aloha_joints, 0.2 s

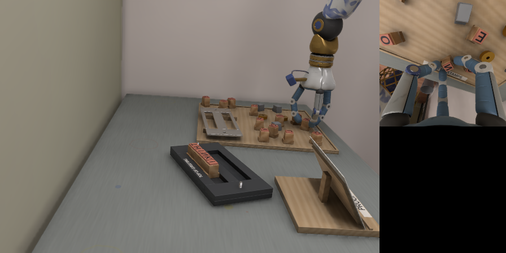R joints 18 25 -23 126 19 32 40, 344 -227 35, 0 1 -100, -10 -100 -1, 24, tips 0 -13 147, 29 17 147, -12 7 147. Torso joints 542. Base. Camera 694 803 347, -2 -95 -32, -100 0 6
[0.321, 0.441, -0.408, 2.196, 0.329, 0.565, 0.695, 0.17, 0.000, -0.013, 0.147, 0.029, 0.017, 0.147, -0.012, 0.007, 0.147, 0.542, 0.000, 0.000, 0.000]

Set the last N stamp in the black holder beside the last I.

[0.321, 0.441, -0.408, 2.196, 0.328, 0.565, 0.695, 0.10, 0.000, -0.010, 0.147, 0.023, 0.013, 0.147, -0.009, 0.005, 0.147, 0.542, 0.000, 0.000, 0.000]
